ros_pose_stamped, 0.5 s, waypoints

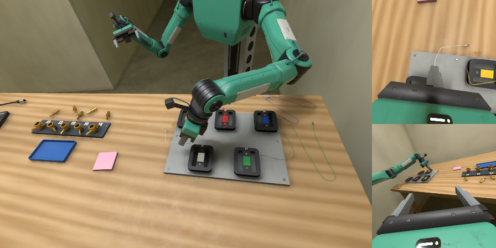R 574 -229 185, 40 90 -16, 90 -42 -15, 110. L 789 388 70, 36 -30 -88, -83 -54 -16, 0. Camera 1005 723 586, -40 -55 -74, -71 70 -13
right_pose: {position: {x: 0.5736, y: -0.2292, z: 0.1852}, orientation: {x: -0.666, y: -0.367, z: -0.516, w: 0.395}}
right_gripper: {position: 0.1100}
left_pose: {position: {x: 0.7892, y: 0.3881, z: 0.0704}, orientation: {x: 0.844, y: -0.479, z: 0.239, w: 0.044}}
left_gripper: {position: 0.0000}

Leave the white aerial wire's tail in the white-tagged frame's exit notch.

right_pose: {position: {x: 0.5740, y: -0.2303, z: 0.1845}, orientation: {x: -0.665, y: -0.367, z: -0.516, w: 0.395}}
left_pose: {position: {x: 0.8113, y: 0.4200, z: 0.0757}, orientation: {x: 0.919, y: -0.303, z: 0.246, w: -0.051}}
